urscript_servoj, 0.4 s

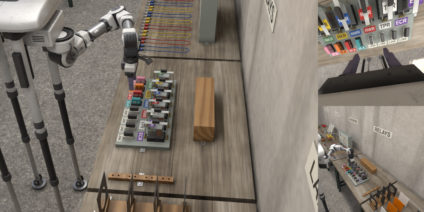R joints -57 97 71 132 72 98 102, 571 -58 203, -1 0 -100, 1 -100 0, 70. Torso joints 674. Base. Camera 854 -1577 1312, -8 77 -63, 100 10 -1
servoj([-1.0008, 1.6996, 1.2465, 2.3010, 1.2496, 1.7177, 1.7870])
rq_move(93)
set_torso([0.674])
set_base([0.000, 0.000, 0.0000])

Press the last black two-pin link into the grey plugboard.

halt
